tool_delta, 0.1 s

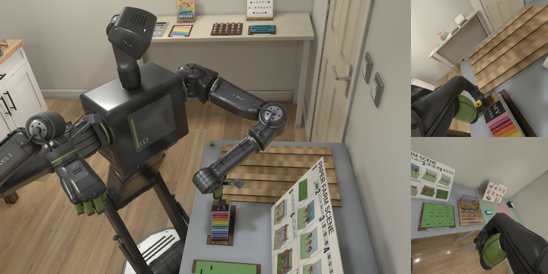R -295 649 565, 0 100 0, 69 0 -72, 0, tips 21 44 80, 18 46 124, 6 44 74, -10 40 66, -22 38 60. L -31 998 885, 0 100 -1, -12 -1 -99, 5, tips 16 -36 123, 24 -49 124, 6 -64 125, -10 -43 56, -22 -42 51. Base. Camera 1069, -5 63 78, 100 7 0

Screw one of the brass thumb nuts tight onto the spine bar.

R500500500t500500500i499502500m500500500r500500500l500500500 L498502501501501557495t498487495i499502499m500511495r500500501l500500500 B500500500
